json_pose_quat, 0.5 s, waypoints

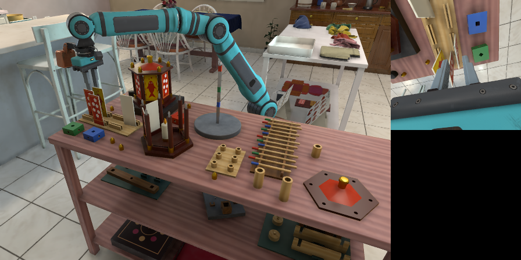R 753 -585 948, 0 0 -100, 100 -7 0, 26. Camera 1522 172 1336, -79 -33 -51, -38 93 0
{"arm": {"position": [0.753, -0.585, 0.948], "rotation": [0.000, 0.731, 0.682, 0.001], "gripper": 0.026}}

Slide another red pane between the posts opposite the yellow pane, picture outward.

{"arm": {"position": [0.753, -0.593, 0.880], "rotation": [0.001, 0.746, 0.666, -0.001]}}
